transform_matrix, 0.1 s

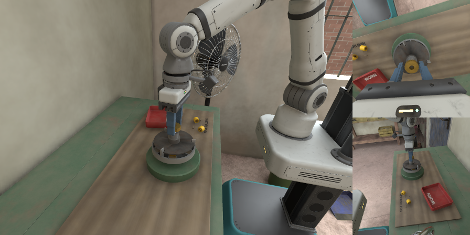R 502 321 144, 0 1 -100, 14 99 1, 42. Camera 416 734 413, 17 -85 -50, -98 -22 3
matrix: -0.990 0.143 0.003 0.502 0.143 0.990 0.007 0.321 -0.002 0.008 -1.000 0.144; gripper: 0.042

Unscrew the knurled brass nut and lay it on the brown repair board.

matrix: -0.801 0.598 0.006 0.502 0.598 0.801 0.005 0.321 -0.002 0.007 -1.000 0.144
